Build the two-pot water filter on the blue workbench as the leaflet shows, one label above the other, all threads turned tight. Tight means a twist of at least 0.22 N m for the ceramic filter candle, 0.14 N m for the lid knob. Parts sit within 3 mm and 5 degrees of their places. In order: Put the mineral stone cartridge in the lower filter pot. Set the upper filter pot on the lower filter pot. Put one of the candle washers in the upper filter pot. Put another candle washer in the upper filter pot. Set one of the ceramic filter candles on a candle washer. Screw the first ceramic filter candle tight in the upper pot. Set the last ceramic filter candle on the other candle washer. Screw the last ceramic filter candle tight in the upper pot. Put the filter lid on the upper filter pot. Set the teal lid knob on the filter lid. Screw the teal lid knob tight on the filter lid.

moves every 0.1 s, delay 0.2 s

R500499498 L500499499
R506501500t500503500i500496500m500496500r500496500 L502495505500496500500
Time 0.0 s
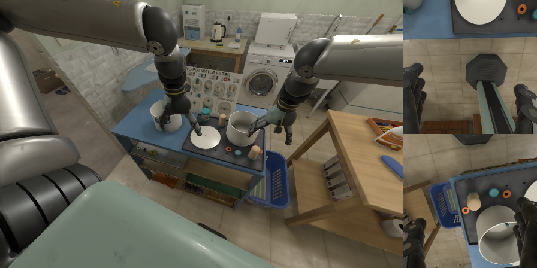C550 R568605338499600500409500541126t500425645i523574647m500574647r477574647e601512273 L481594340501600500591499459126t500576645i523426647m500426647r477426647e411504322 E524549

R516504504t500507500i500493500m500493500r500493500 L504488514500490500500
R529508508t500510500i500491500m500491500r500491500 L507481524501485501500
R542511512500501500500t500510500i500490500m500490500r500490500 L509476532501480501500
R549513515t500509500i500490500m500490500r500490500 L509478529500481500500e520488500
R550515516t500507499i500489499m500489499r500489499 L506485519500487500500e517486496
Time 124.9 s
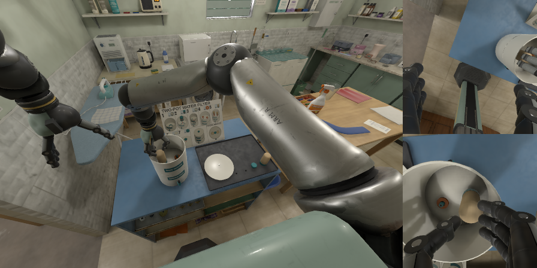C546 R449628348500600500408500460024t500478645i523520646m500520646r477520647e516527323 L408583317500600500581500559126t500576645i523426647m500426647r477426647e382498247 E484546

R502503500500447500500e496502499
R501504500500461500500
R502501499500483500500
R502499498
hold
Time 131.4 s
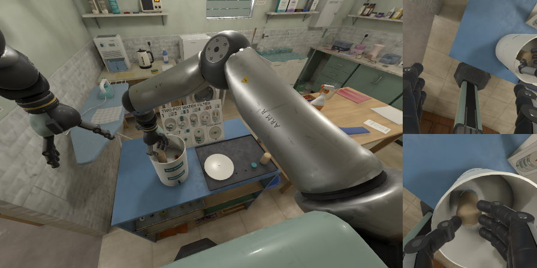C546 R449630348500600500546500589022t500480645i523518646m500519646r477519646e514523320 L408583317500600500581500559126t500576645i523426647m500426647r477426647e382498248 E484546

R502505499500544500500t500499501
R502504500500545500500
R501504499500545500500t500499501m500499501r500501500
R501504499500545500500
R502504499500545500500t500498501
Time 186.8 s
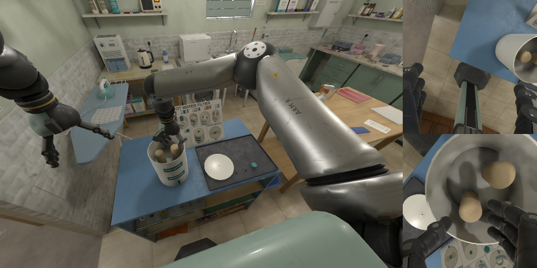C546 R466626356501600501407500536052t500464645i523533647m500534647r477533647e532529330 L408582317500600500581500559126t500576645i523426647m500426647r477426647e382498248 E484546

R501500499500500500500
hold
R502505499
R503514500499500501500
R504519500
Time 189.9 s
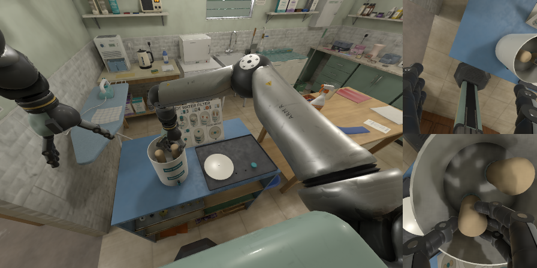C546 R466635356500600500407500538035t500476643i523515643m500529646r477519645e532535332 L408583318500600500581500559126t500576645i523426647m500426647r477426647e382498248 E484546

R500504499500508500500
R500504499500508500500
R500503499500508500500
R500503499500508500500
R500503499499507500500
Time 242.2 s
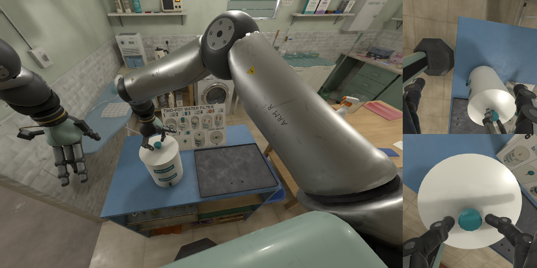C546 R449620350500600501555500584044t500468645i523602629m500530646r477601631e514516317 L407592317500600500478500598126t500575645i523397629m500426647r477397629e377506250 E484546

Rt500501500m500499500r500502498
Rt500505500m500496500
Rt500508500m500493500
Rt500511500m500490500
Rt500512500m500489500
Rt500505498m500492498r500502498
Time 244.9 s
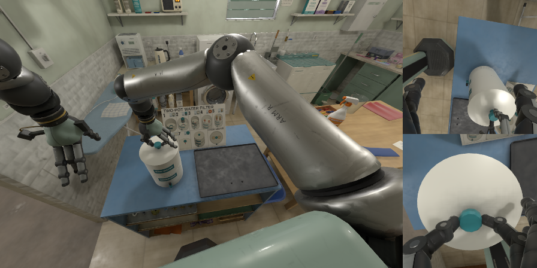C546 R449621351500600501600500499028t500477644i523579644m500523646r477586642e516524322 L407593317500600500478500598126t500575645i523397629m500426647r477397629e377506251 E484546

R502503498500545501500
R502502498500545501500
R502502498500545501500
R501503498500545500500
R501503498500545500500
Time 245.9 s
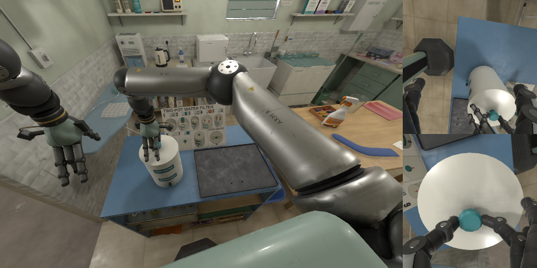C546 R449621350500600500487500401028t500477644i523579644m500523646r477586642e517537326 L407593317500600500478500598126t500575645i523397629m500426647r477397629e377506250 E484546

R501502498500545500500
R501502498500545501500
R501502498500544501500
R501502498500545500500
R501502498500545500500
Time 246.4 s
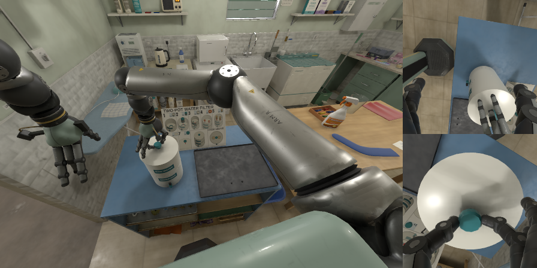C546 R449621351499600500417500444028t500477644i523579644m500523646r477586642e518539327 L407593317500600500478500598126t500575645i523397629m500426647r477397629e377506250 E484546

R501502498501545500500
R501502498501544501500
R501502498500544501500
R501502498500545501500
R501502498500545500500
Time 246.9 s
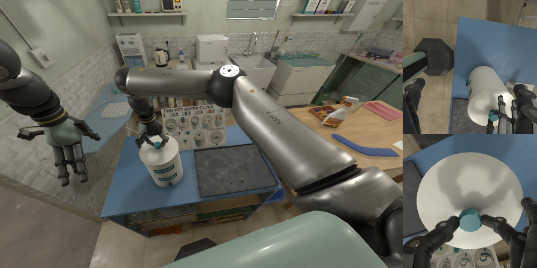C546 R449621351499600501403499523028t500477644i523579644m500523646r477586642e518539327 L407593317500600500478500598126t500575645i523397629m500426647r477397629e377506251 E484546

R501502498500545500500
R501502498500543500500
R501502499500528501500
hold
R501502499500502500500
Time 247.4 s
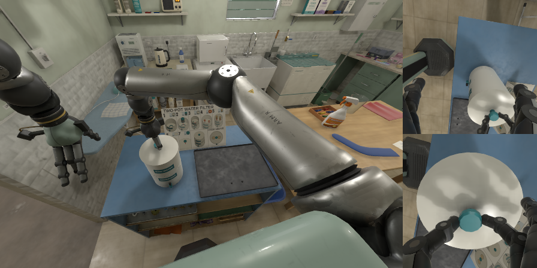C546 R449621350500600501449499586028t500477644i523579644m500523646r477586642e517539327 L407593317500600500478500598126t500575645i523397629m500426647r477397629e377506251 E484546

hold
hold
R501499499t500525490i500499501m500463482r500502499
Rt500510497i500499500m500485495r500501500
Rt500499500i500500499m500499500
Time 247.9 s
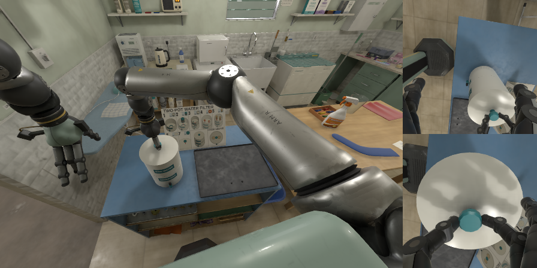C546 R449621351500600501453499588028t500477644i523579644m500523646r477587642e517539327 L407593317500600500478500598126t500575645i523397629m500426647r477397629e377506251 E484546

Ri500501500m500501500
Ri500501500
Rt500500499
Rt500498500i500501499m500502500r500502499
Rt500495500i500508496m500505500r500506496
Rt500494500i500515491m500505500r500510493
Ri500516490m500503500r500507495
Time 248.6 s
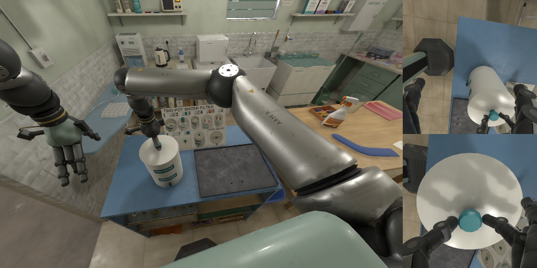C546 R449621350500600501453500588035t500473644i523579644m500526646r477587642e517539327 L407593317500600500478500598126t500575645i523397629m500426647r477397629e377506250 E484546

R502499499500498500500t500498500i500514490r500506496
R502498499500479500500i500510493r500505496e498487496
R501497498499456500500r500505496e495476492
R502497498499445500500i500503498
R502499498500444500500i500501499r500504496
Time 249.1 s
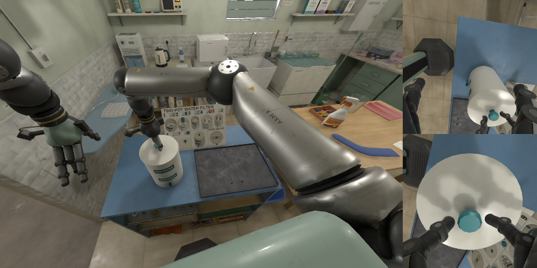C546 R449621350500600500434500575043t500469644i523601631m500530646r477596635e517537326 L407593317500600500478500598126t500575645i523397629m500426647r477397629e377506250 E484546

R502500499500444500500r500504496
R502499500500443500500e494487493
R502499500500442500500i500502498r500502498
R502499499500443500500
R502499498500443500500e494486491
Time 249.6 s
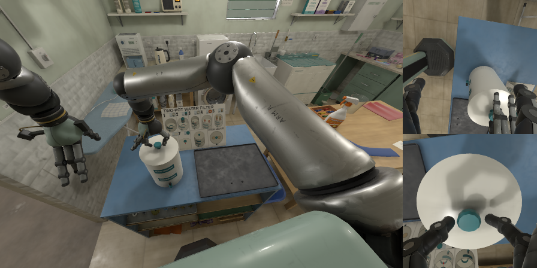C546 R449621350500600500403500477043t500469644i523601631m500530646r477599633e516527323 L407593317500600500478500598126t500575645i523397629m500426647r477397629e377506250 E484546

R502499499500443500500r500503498
R502498499500444500500
R502499499500443500500r500504496
R502499499500444500500r500504497e494496495
R501499499500443500500e496501498
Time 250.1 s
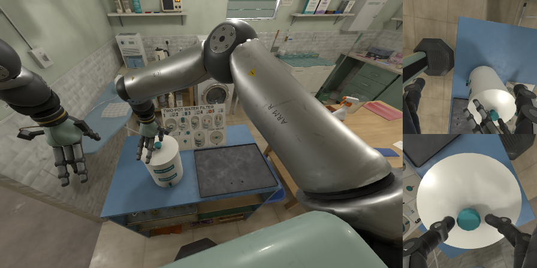C546 R449620350500600500475500403043t500469644i523601631m500530646r477599632e515519319 L407593317500600500478500598126t500575645i523397629m500426647r477397629e377506250 E484546

R501499499500444500500e497503500
R502499500500443500500e497503500
R502499499500443500500e497503500
R502499499500443500500e498503500
R501499499500442500500e498503500
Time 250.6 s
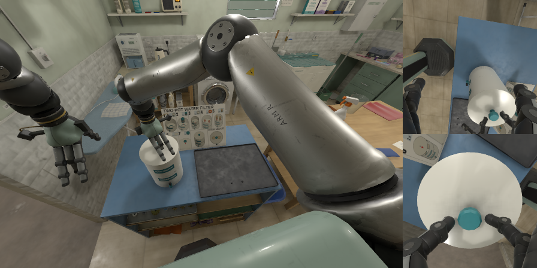C546 R449621350500600500574500432043t500469644i523601631m500530646r477602629e514517317 L407593317500600500478500598126t500575645i523397629m500426647r477397629e377506250 E484546

R501499499500444500500e497502499
R502500498500444500500e497501499
R502499499500442500500e498503500
R502499499500443500500e498504501
R502499499500446500500e497501499
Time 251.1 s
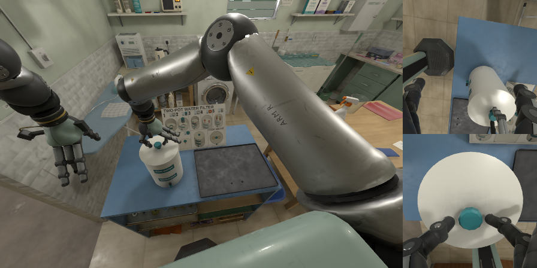C546 R449621350500600500594500535043t500469644i523601631m500530646r477602629e514517317 L407593317500600500478500598126t500575645i523397629m500426647r477397629e377506250 E484546

R502499499500466500500
R501499499500488500500
hold
hold
Ri500502498m500499500
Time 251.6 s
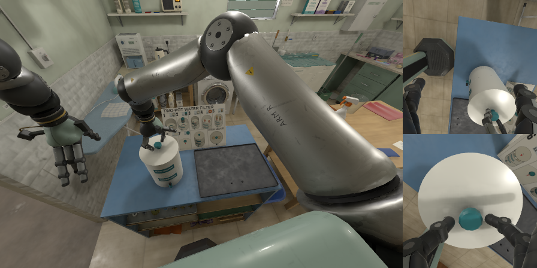C546 R449621350500600500554500584043t500469644i523601631m500530646r477602629e513517317 L407593317500600500478500598126t500575645i523397629m500426647r477397629e377506250 E484546

Rt500504500m500496500
R503499499t500508500m500492500
Rt500510500m500490500
Rt500511500m500489500
Rt500503499i500502498m500493498
R501501499t500514495i500499500m500476490r500496504
R501502499t500525488i500497503m500460478r500494505
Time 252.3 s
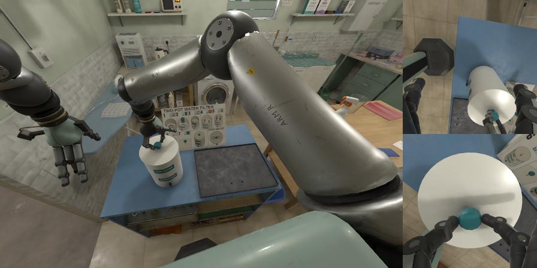C546 R449620350500600500555500584031t500475645i523600631m500524648r477602629e514516317 L407593317500600500478500598126t500575645i523397629m500426647r477397629e377506250 E484546

R501502499t500529486i500495504m500457474r500494505
Rt500530486i500495504m500455474r500494505
Ri500494504r500494505
R502502499i500495504r500493505
Ri500496503m500456475
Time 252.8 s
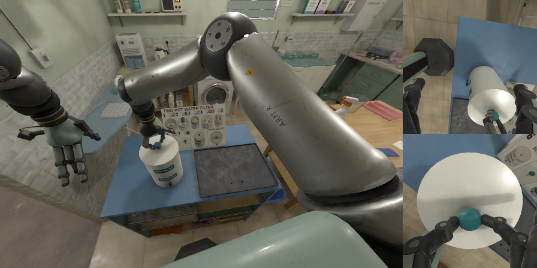C546 R449621350500600500555500584028t500477644i523594637m500523646r477596635e513517317 L407593317500600500478500598126t500575645i523397629m500426647r477397629e377506251 E484546

Ri500496503
Ri500498501r500496502
hold
R501503499500501500500i500501499r500495503
R501503499500508500500r500495503
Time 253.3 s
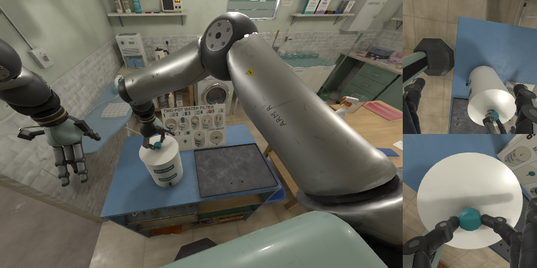C546 R449621350500600500555500584028t500477644i523587641m500523646r477587641e513517317 L407593317500600500478500598126t500575645i523397629m500426647r477397629e377506251 E484546

R502502499500518500500
R502502499500530500500
R502502499500540501500
R502503499500544501500
R502503499500545500500
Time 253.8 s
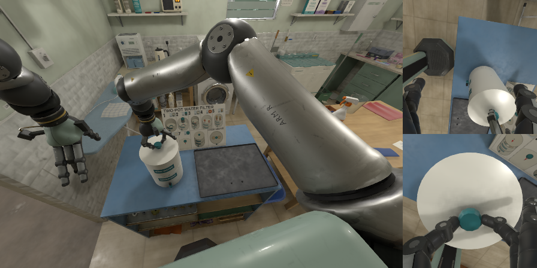C546 R449621350500600500580500560028t500477644i523584643m500523646r477582644e514519318 L407593317500600500478500598126t500575645i523397629m500426647r477397629e377506251 E484546

R502502499500545500500
R502502498500544500500
R502503498500544500500
R502503498500544500500
R502502498500544500500
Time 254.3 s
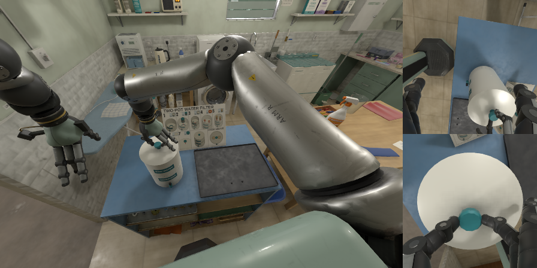C546 R449621350500600500598500481028t500477644i523584643m500523646r477582644e516525322 L407593317500600500478500598126t500575645i523397629m500426647r477397629e377506251 E484546

R502502498500545500500
R502503498500545501500
R502503498500544501500
R502502498500544500500
R502502498500544500500
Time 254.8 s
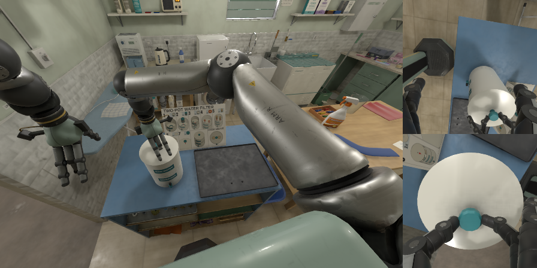C546 R449621350500600500551500414028t500477644i523584643m500523646r477582644e517531325 L407593317500600500478500598126t500575645i523397629m500426647r477397629e377506250 E484546

R502503498500544500500
R502503497500545500500
R502502497500545500500
R502502497500545500500
R502503497500544500500
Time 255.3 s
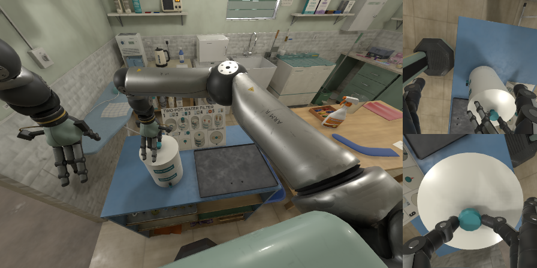C546 R449621350500600500471500404028t500476644i523584643m500522646r477582644e517537326 L407593317500600500478500598126t500575645i523397629m500426647r477397629e377506250 E484546

R502503497500544500500
R501502497501545500500
R501502497500545500500
R501502497500544501500
R501502498500544501500
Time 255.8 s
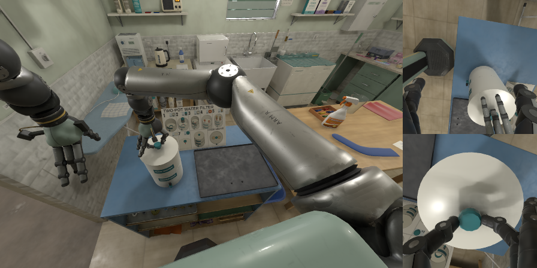C546 R449621350500600500409500458028t500476644i523584643m500522646r477582644e517539327 L407593317500600500478500598126t500575645i523397629m500426647r477397629e377506250 E484546

R501502497500545500500
R501502497500544500500
R501503498500544500500
R501502498500544500500
R501502498500544500500
